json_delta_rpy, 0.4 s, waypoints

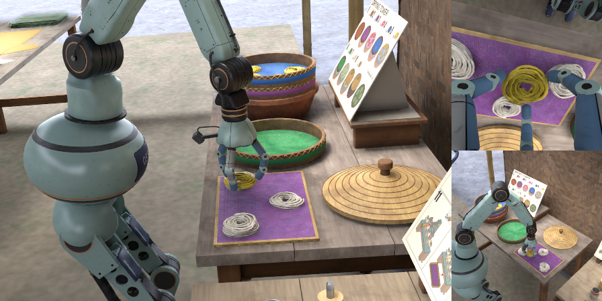R 343 -250 67, 0 0 -100, 31 95 0, 73, tips 0 -45 146, 38 21 146, -39 22 146. Base. Camera 387 -1579 690, -5 92 -38, 100 2 -8

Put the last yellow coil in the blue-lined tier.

{"arm": {"position": {"x": 16.7, "y": 89.4, "z": 42.6}, "rotation": {"roll": 0.2, "pitch": 0.1, "yaw": 0.0}, "grip": 0.40, "thumb": {"thumb_x": 0.0, "thumb_y": 12.2, "thumb_z": -2.0}, "index": {"index_x": -15.0, "index_y": -8.2, "index_z": -3.0}, "middle": {"middle_x": 15.4, "middle_y": -8.8, "middle_z": -3.0}}}
